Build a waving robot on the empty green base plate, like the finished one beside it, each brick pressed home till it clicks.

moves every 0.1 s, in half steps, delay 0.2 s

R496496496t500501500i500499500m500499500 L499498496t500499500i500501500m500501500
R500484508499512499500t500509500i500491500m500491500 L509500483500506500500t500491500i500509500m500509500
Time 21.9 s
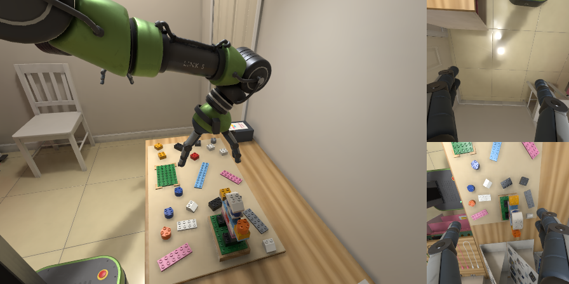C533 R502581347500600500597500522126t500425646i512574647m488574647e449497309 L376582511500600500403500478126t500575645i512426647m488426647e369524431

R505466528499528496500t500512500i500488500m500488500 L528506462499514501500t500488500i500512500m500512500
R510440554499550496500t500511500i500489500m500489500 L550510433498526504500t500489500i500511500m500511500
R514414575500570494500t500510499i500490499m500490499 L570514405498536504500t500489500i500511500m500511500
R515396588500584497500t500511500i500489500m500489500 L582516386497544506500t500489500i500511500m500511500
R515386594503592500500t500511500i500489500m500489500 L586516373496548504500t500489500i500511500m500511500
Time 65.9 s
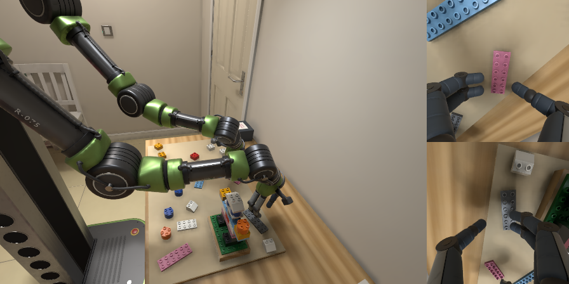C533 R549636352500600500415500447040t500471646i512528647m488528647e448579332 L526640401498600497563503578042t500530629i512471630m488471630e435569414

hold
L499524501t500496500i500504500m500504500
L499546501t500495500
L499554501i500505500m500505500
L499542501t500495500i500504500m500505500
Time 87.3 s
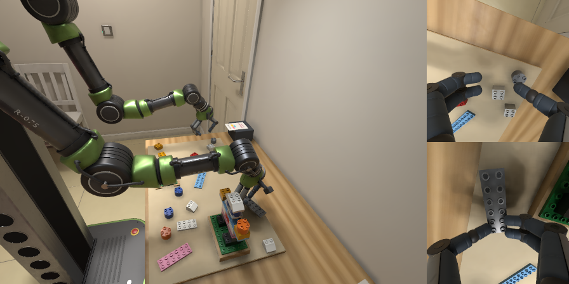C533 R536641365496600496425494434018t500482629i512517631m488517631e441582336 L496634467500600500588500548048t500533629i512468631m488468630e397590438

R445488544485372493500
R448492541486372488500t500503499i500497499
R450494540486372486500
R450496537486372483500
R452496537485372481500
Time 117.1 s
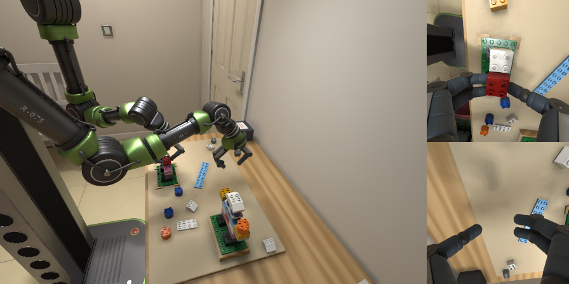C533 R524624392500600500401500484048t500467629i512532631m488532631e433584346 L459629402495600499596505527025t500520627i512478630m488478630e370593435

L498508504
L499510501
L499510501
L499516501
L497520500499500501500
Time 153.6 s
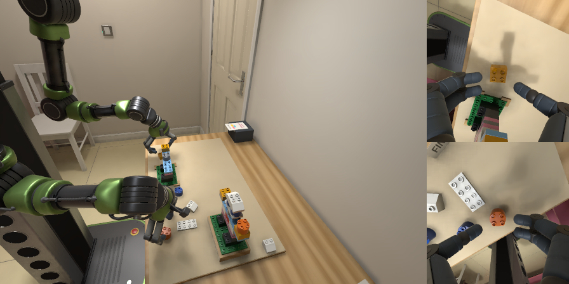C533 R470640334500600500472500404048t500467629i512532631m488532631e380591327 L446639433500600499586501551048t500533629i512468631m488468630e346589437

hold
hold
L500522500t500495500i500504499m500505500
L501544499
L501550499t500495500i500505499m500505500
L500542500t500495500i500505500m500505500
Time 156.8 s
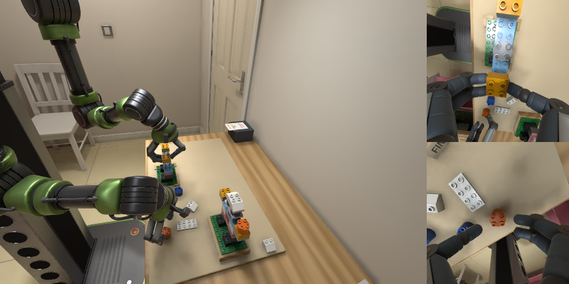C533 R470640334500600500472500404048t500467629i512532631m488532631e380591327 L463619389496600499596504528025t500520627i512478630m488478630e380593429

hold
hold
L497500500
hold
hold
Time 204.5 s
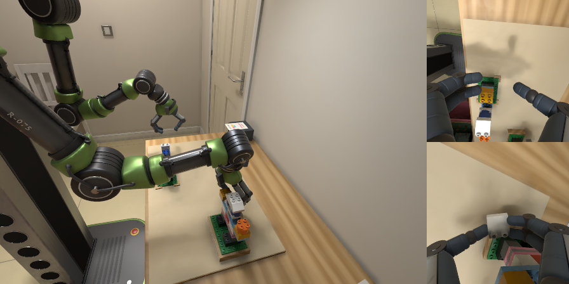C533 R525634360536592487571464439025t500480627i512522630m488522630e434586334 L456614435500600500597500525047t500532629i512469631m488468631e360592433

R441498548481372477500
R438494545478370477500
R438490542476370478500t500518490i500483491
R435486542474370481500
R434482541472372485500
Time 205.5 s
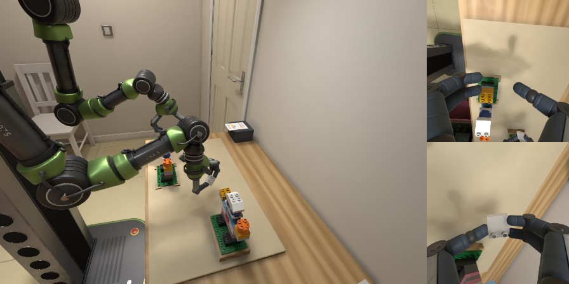C533 R503629377538586534542452577025t500480627i512522630m488521630e415592333 L457614435500600500597500525047t500532629i512469631m488468631e360592433

R424456536467370501500
R423454535467370501500
R423452535472370499500
R421450536473370498500
R420448538478370494500
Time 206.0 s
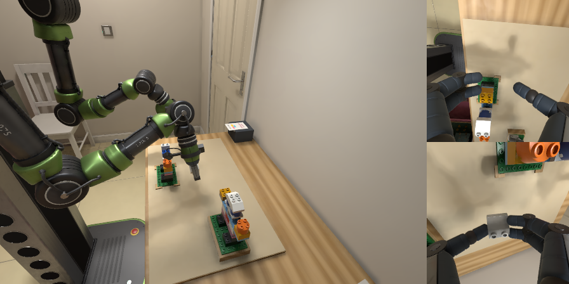C533 R486621385505595532457473586025t500480627i512522630m488521630e411592334 L457614435500600500597500525047t500532629i512469631m488468631e360592433

R419448536480368491500
R417450538486368488500
R417452538492370486500
R418460539499376484500
R424472539505390485500
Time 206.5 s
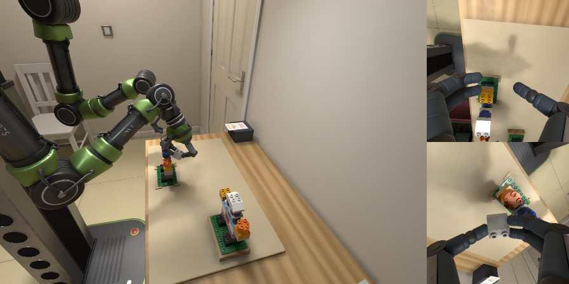C533 R472612392489598517407484532025t500480627i512522630m488521630e407592334 L456614435500600500597500525047t500532629i512469631m488468631e360592433

R444498531506422489500
R464522523504456493500t500518491m500482490
R484528512
R493520507
hold
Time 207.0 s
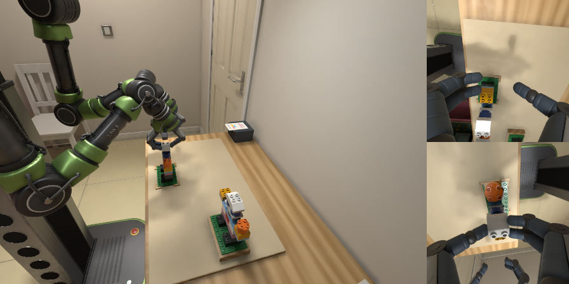C533 R461611398489599511404493474025t500479628i512521630m488521630e401593328 L456614435500600500597500525047t500532629i512469631m488468631e360592433

hold
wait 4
R500500497
hold
hold
hold
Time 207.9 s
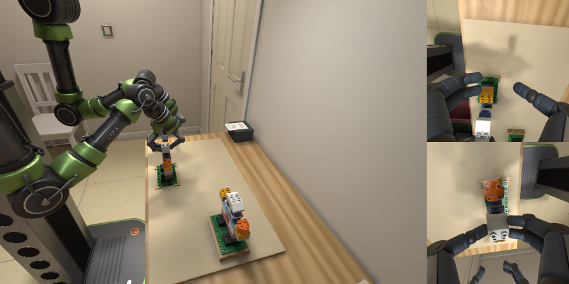C533 R460612399489599512404493474025t500479628i512521630m488521630e400593327 L457614435500600500597500525047t500532629i512469631m488468631e360592433

hold
R497500503499496499500
R496500504497494497500
R496502504
R497506503497498497500
R499508501
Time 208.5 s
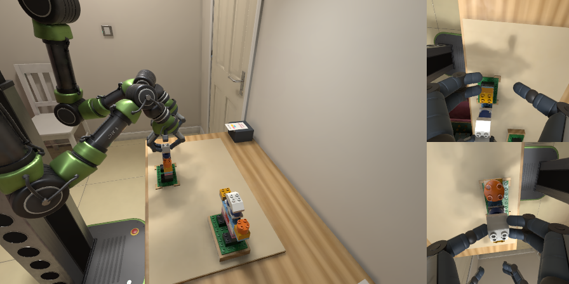C533 R460612399490599511404493472025t500479628i512521630m488521630e400593328 L457614435500600500597500525047t500532629i512469631m488468631e360592433

R497510500
R497516500499500501500
R496520501
R496522501498500504500
R496526501
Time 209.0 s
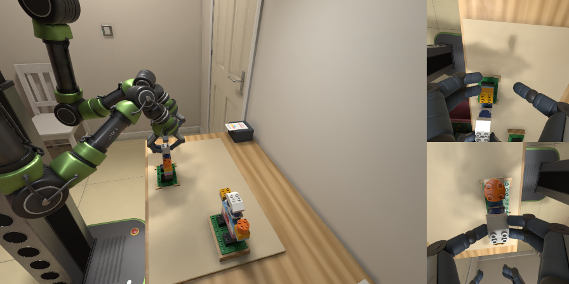C533 R460614399490599510404493472025t500479628i512521629m488521629e400593327 L457614435500600500597500525047t500532629i512469631m488468631e360592433

R496522501498498504500
Rt500520487i500484493m500484493
R497510500499500501500
R497502497
R497500497500500500500
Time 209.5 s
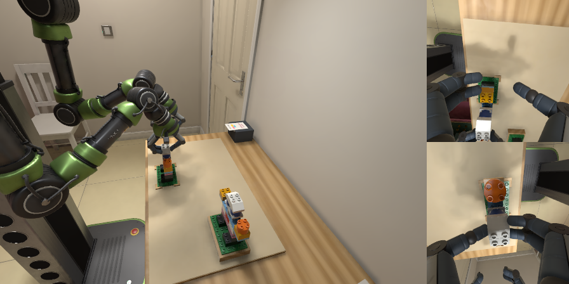C533 R460615399489599509405492471025t500480626i512522629m488522629e400593328 L456614435500600500597500525047t500532629i512469631m488468631e360592433

R496500498
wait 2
R497500500t500515492i500487495m500487495
R499498499t500505498i500495499m500495499
R500498500t500499500i500501500m500501500
R499494499t500498500i500502500m500502500
R499470499t500497500i500503500m500503500
R501448501499500499500t500497500i500503500m500503500
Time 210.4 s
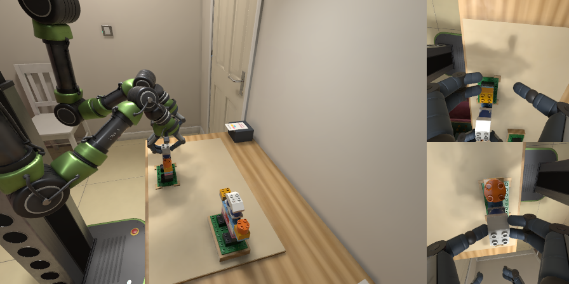C533 R460615399489599509405492471028t500478627i512524630m488523630e401593328 L457614435500600500597500525047t500532629i512469631m488468631e360592433

R517450517490502487500t500498499
R530470535481504477500t500497500m500502500
R529500533482504478500t500497501i500501500
R519520523486504486500t500497502m500501500
R507532510
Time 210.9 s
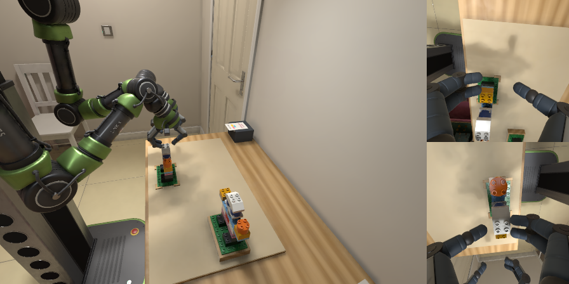C533 R463608402496600504404497473035t500474627i512527630m488527630e405593334 L457614435500600500597500525047t500532629i512469631m488468631e360592433

R499534501t500498501
R497528497t500499501i500501501m500501501
R499522499i500502503m500502503
R500500497i500504504m500503504
R501478499i500504505m500504505
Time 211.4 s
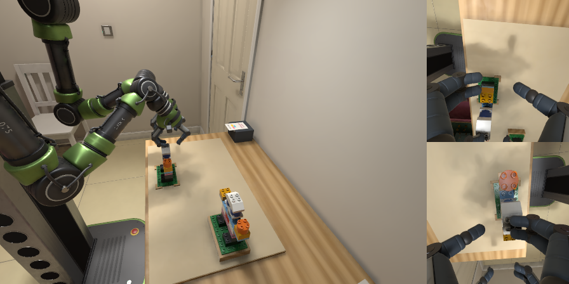C533 R465611404500600500403499474037t500471629i512525627m488525627e405592335 L456614435500600500597500525047t500532629i512469631m488468631e360592433

R500474497i500505505m500504505
Rm500504504
Ri500501500m500501500
R496492498i500499498m500499498
Rm500498498
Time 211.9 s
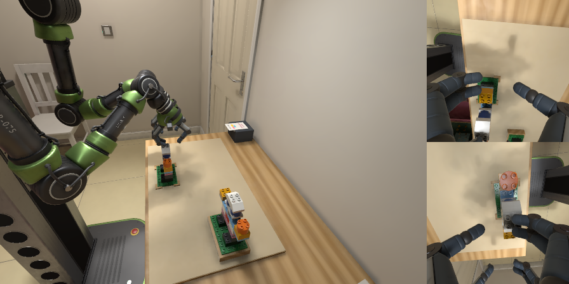C533 R465608404500600499403499474041t500471629i512530632m488530633e406592336 L457614436500600500597500525047t500532629i512469631m488468631e360592433

Ri500499499
R500498500t500497500i500502500m500502500
R499488499
R499474493t500497500
R504460466
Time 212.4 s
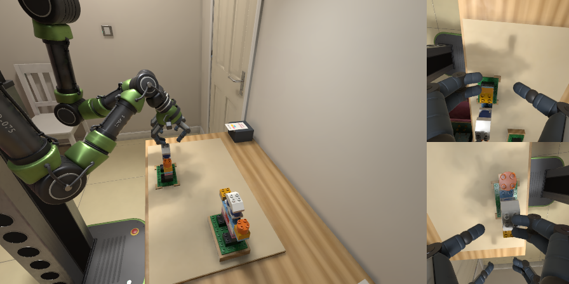C533 R465608404500600500403500474042t500470629i512529631m488529631e406592337 L457614436500600500597500525047t500532629i512469631m488468631e360592433

R511452434500500503500i500501500
R518452406
R522456390 L499498499
R524460383500500500500
R524464386
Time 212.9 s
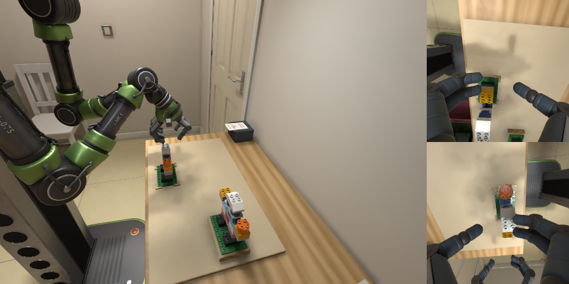C533 R467600395499600500403499474045t500468629i512531631m488530631e406593334 L456614436500600500597500525047t500532629i512469631m488468631e360592433

R519468401500500497500
R513476424
R507484452
hold
R500496489
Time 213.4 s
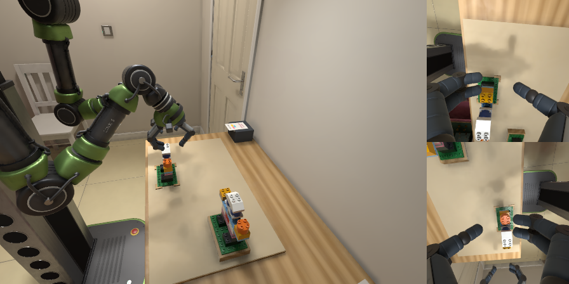C533 R472594376500600501403500474045t500468629i512531631m488530631e403593329 L456614435500600500597500525047t500532629i512469631m488468631e360592433

hold
hold
hold
hold
hold
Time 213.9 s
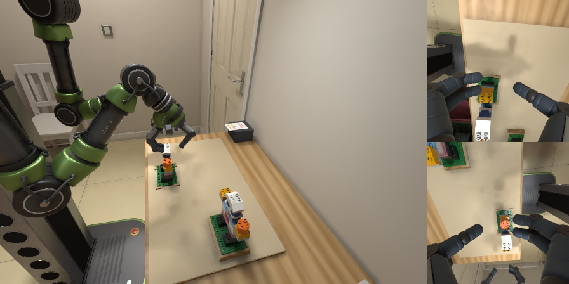C533 R472593373500600500403500474045t500468629i512531631m488530631e403593329 L457614435500600500597500525047t500532629i512469631m488468631e360592433

hold
hold
hold
hold
hold
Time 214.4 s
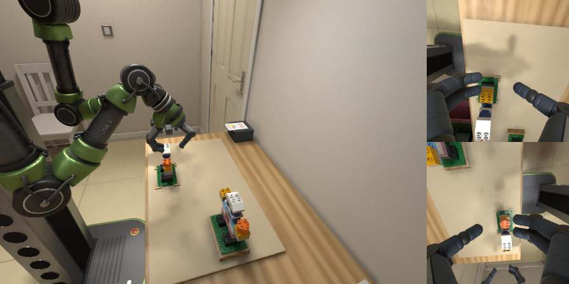C533 R472593373500600500403500474045t500468629i512531631m488530631e403593329 L457614435500600500597500525047t500532629i512469631m488468631e360592433

done
